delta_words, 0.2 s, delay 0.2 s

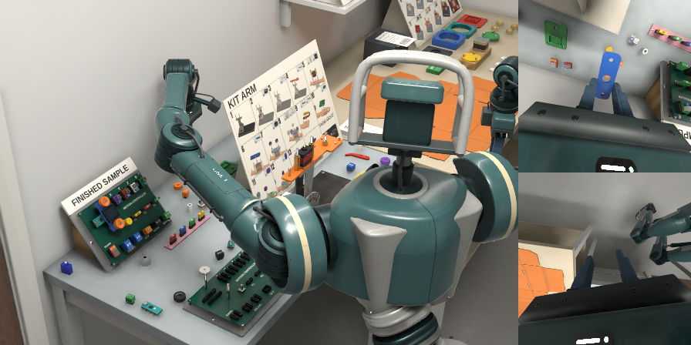R 555 977 1592, 0 100 0, -20 0 -98, 40. L -182 1017 1675, 0 100 2, -47 1 -88, 27. Base. Camera 1935, 0 54 84, 100 0 0

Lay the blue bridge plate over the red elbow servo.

R right 0 L left 4 up 76 near 68 tipnear 1 ccw 22 close 11 B500500500
